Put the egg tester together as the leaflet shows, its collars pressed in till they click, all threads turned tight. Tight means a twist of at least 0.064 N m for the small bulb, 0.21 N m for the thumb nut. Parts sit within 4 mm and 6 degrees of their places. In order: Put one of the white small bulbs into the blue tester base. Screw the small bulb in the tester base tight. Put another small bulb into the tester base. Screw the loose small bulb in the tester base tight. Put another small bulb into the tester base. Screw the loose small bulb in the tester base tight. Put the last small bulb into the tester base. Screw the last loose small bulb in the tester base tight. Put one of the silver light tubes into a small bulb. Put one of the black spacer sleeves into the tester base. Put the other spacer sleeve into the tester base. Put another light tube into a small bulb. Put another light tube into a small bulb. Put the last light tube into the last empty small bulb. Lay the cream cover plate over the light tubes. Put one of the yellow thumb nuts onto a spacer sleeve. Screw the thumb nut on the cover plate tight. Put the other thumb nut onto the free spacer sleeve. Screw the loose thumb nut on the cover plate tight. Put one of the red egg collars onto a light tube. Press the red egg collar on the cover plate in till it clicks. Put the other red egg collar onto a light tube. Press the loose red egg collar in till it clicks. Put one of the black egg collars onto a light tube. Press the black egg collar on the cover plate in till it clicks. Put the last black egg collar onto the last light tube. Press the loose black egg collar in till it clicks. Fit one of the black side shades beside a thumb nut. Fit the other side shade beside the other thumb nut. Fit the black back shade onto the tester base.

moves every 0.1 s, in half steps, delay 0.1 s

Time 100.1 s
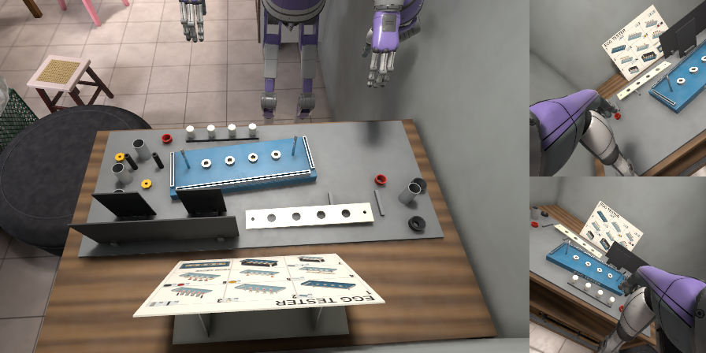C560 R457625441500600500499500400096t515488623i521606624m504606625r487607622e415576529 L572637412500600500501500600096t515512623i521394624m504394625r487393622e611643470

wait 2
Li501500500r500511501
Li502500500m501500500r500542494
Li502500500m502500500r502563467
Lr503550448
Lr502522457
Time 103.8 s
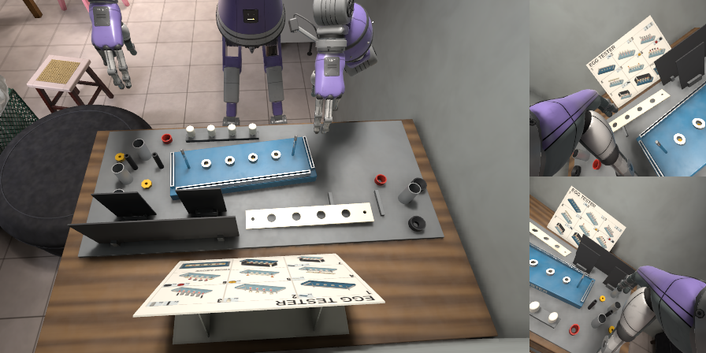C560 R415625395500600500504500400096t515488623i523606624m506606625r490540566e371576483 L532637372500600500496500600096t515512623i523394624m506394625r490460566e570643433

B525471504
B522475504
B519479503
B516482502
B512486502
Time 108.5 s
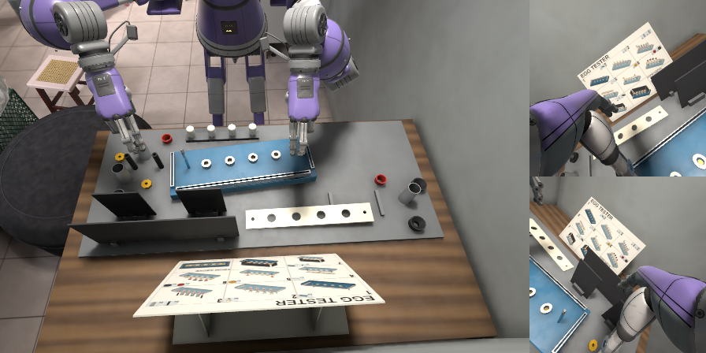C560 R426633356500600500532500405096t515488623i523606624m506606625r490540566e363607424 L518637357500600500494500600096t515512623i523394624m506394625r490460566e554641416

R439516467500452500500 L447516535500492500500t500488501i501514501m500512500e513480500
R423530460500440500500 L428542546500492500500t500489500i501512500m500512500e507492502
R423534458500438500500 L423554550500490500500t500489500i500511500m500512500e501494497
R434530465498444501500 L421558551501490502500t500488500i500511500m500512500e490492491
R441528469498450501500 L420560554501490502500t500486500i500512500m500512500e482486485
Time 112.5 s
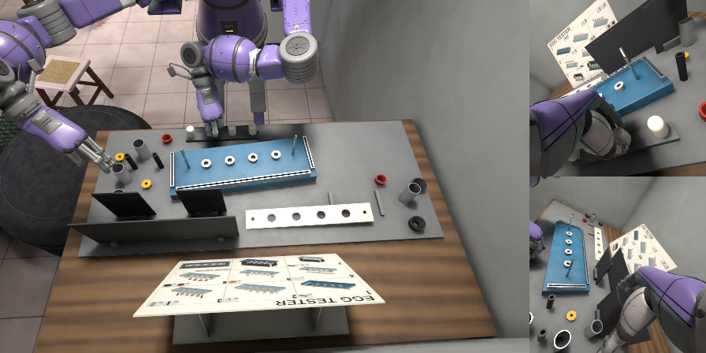C560 R400641342500600500588500452096t515488623i523606624m506606625r490540566e366612420 L459683396500600500468500595019t515471624i523437626m507436626r490460564e522622402

Lr500500497
Lr500500497
hold
Lt501493498m499504498r500499498
L500494500
L500486500
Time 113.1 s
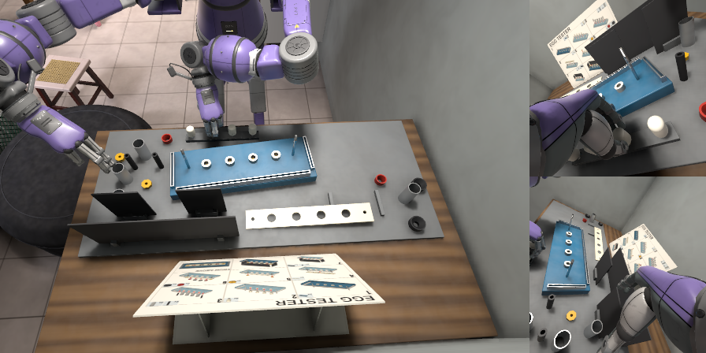C560 R400641342500600500588500452096t515488623i523606624m506606625r490540566e366612420 L459683396500600500468500595018t515471625i524438626m507437626r490460560e522622402

L500478500e501480497
L500472500e499468496
L500462500e500454496
L502454495e503440497
L514454474e517432500
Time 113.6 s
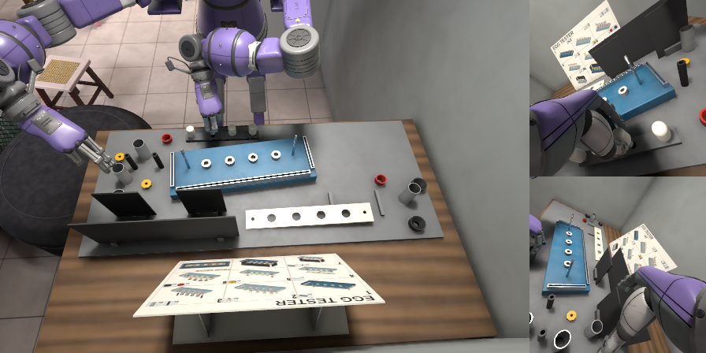C560 R400641342500600500588500452096t515488623i523606624m506606625r490540566e366612420 L459677396500600500468500595018t515471624i524438626m506437625r490459559e522616402

L526460450e537448503
L539470428e556466507
L548478416503500501500
L546484417
L543486422
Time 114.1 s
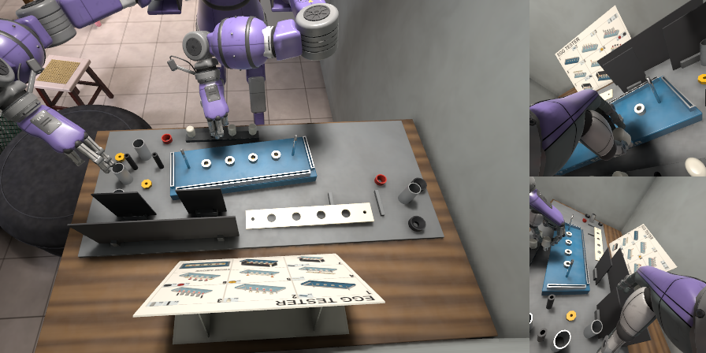C560 R400640342500600500588500452096t515488623i523606624m506606625r490540566e366612420 L466668382500600501468499595018t515471624i524438626m506437625r490459559e532604403

L537488433
L529494446
L518508468
L508522486
L501518497
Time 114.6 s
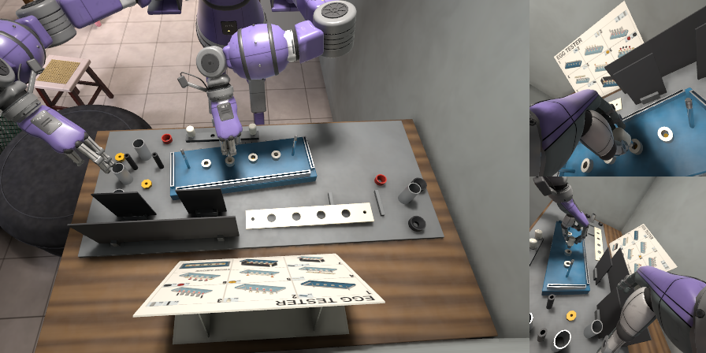C560 R400641342500600500588500452096t515488623i523606624m506606625r490540566e366612420 L475665366500600501468499595018t515471624i524438626m506437625r490459559e540604405

hold
hold
hold
hold
L501508502
L501516504
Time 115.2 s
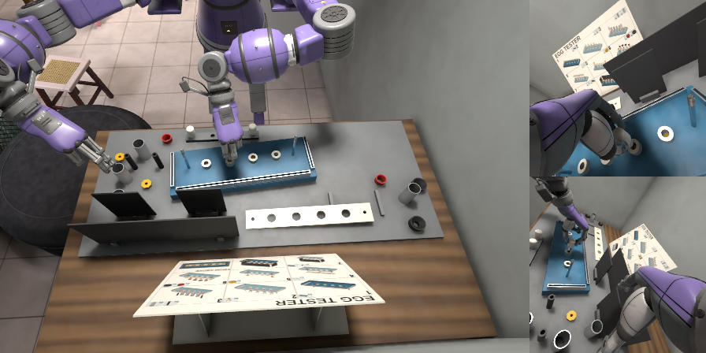C560 R400641342500600500588500452096t515488623i523606624m506606625r490540566e366612420 L475668366500600501468499595018t515471624i524438626m506437625r490459559e540606405

L501516504
L501510502
L500506500
L500506500
L500506500
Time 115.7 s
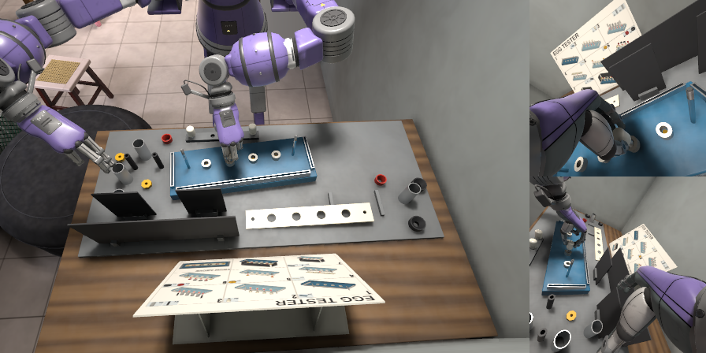C560 R400641342500600500588500452096t515488623i523606624m506606625r490540566e366612420 L475671366500600501468499595018t515471624i524438626m506437625r490459559e541608405

L500506500
hold
L500502500
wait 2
L500506500t501488497i499506498m500504499r500499499
L501508502497506499500t501486497i498507498m500505499
L501508502497540499500r500499498
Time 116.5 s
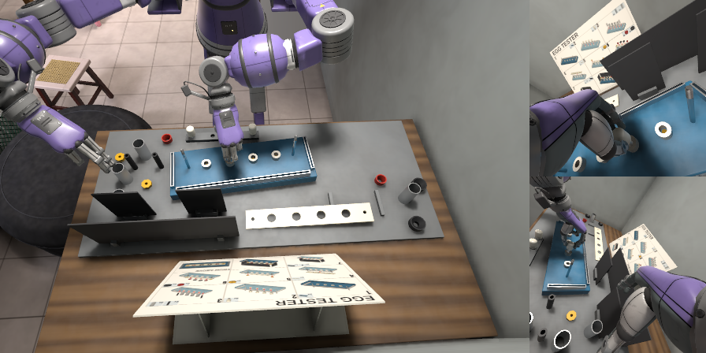C560 R400641342500600500588500452096t515488623i523606624m506606625r490540566e366612420 L475672366500600501468499595018t515471624i524439625m506438625r490459559e540608404

L500508500500578500500t501487497r500499498
L500508500502596499500e573494528
L501508502502600499500e564490529
L503508501500598500500e555490528
L503510501503596501500e536480521
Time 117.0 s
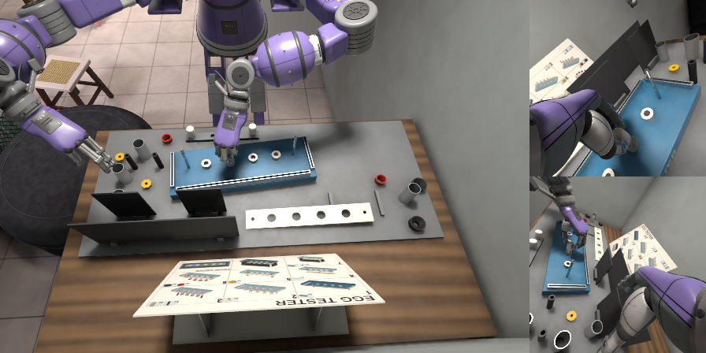C560 R400641342500600500588500452096t515488623i523606624m506606625r490540566e366612420 L475672366501600500541500591017t515470624i523438625m506438625r490457556e554606410

L503508501503586501500e517482511
L502508499501574502500e508498505
L501508497501570502500e504524500
L499506498500572500500e501562497
L500506500500574500500e491590493
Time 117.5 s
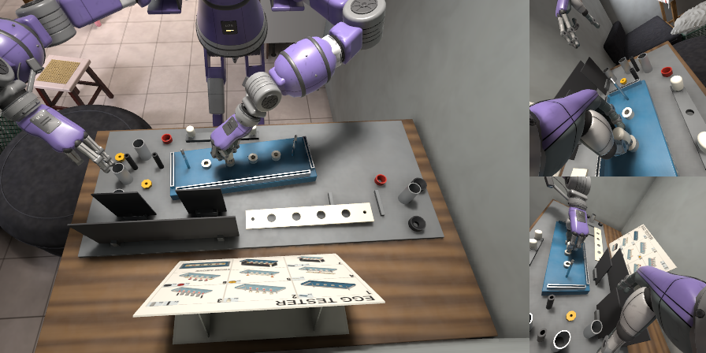C560 R400641342500600500588500452096t515488623i523606624m506606625r490540566e366612420 L475672366501600500591500540017t516471625i523438626m506438625r490457556e559605413

L502506499500580500500
L502506499500592500500
L499508498502598499500t499487497
L499506498502598499500
L499506498500600500500
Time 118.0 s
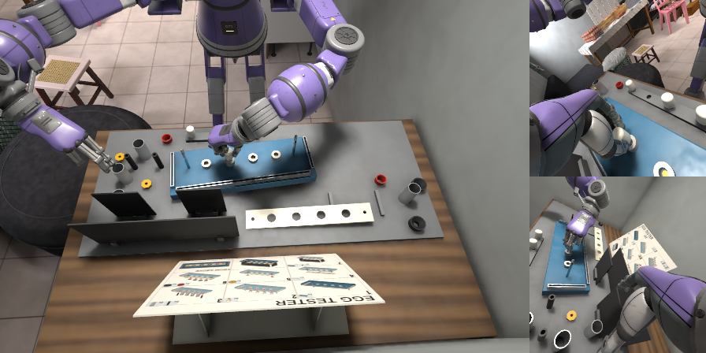C560 R400640342500600500588500452096t515488623i523606624m506606625r490540566e366612420 L475673366500600500592500462017t516470625i523438626m506438625r490457556e549620408

L500508500500600500500e388488474
L498506501501588497500t499493498i500504499m500503499e392480480
L497506499501562497500t500499500i500501500m500501500
L500506500500536500500t500501500i500499500m500499500
L500502500t500501500i499498500m500498500
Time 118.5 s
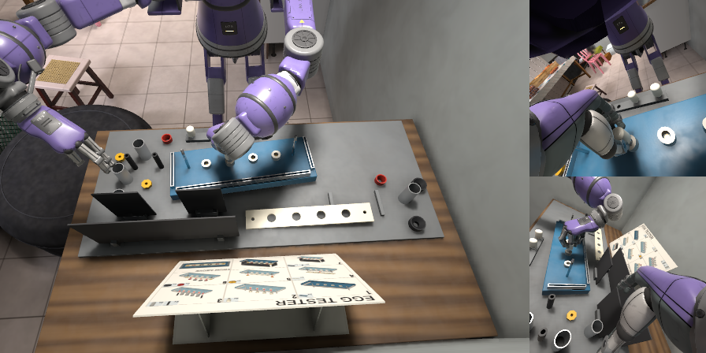C560 R400641342500600500588500452096t515488623i523606624m506606625r490540566e366612420 L475673366500600500544500410019t516472625i524438626m506438625r490457556e524619402

L500502500499506498500t500502500i499498500m500497500
Lt500502500i500497500m500497500
Lt500505500i500494500m500494500r500501503
Lt499503500i500495500r500501505
Li500497500m500497500r500501505
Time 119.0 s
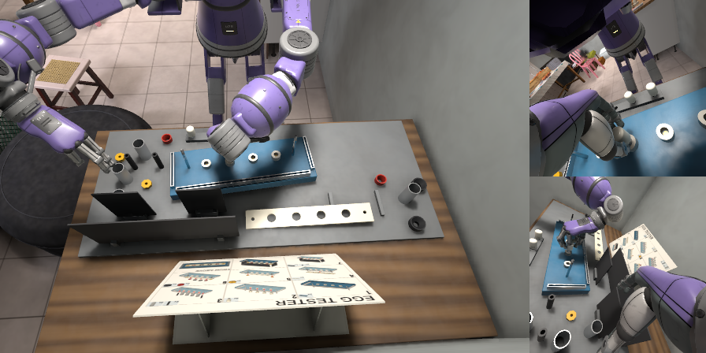C560 R400641342500600500588500452096t515488623i523606624m506606625r490540566e366612420 L475673366500600500540500408029t516476625i523432626m506432625r490458558e521619402

L500500500500498500500r500501505
L500500500500472500500r500501505
L500500500500432500500t500499500r500501504
L502500499500404500500e613504517
L502500499499398503500
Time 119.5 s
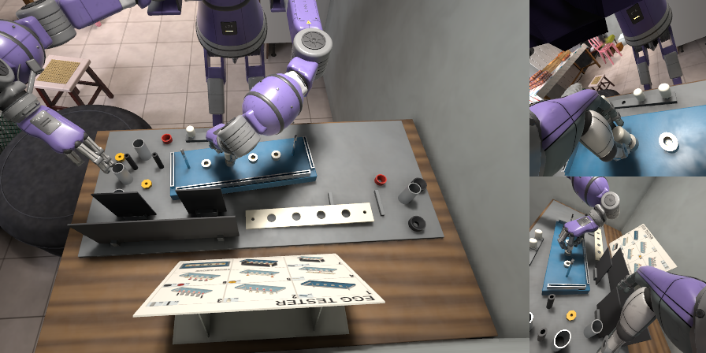C560 R400641342500600500588500452096t515488623i523606624m506606625r490540566e366612420 L475673366501600499567499426031t516476625i523430626m506430625r490459566e529620402

L501500502499396503500e611492533
L501500502501394502500
L501498502501400504500
L498498501500412504500e551458523
L500498500499416503500
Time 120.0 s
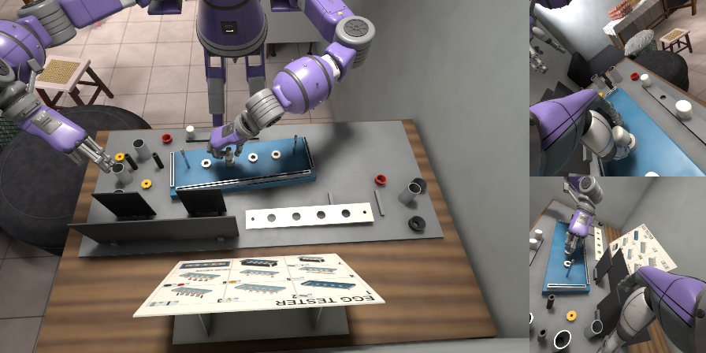C560 R400641342500600500588500452096t515488623i523606624m506606625r490540566e366612420 L475673366501600500600499509030t516476625i523430626m506430625r490460566e555617410

L501498502499422503500
L500502504501428502500e508478505
L499502503500428500500
L500500500500422500500
L499498498498414501500
